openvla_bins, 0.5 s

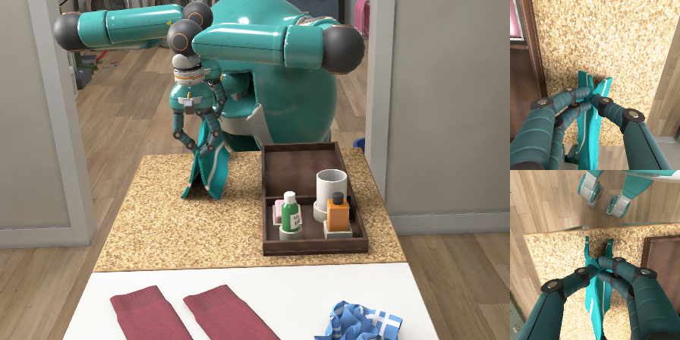R -117 -130 1460, 6 91 40, 100 -4 -4, 0, tips 0 -4 143, 12 12 143, -12 11 146. L -122 -44 1273, 5 91 41, -100 4 4, 0, tips 0 1 144, 12 -14 143, -12 -11 148. Base. Camera 1398, -4 -91 -42

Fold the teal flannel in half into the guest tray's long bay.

204 131 113 128 137 104 0 128 128 128 128 128 128 128 128 128 205 130 115 127 137 105 1 128 128 128 128 128 128 128 128 128 128 128 128
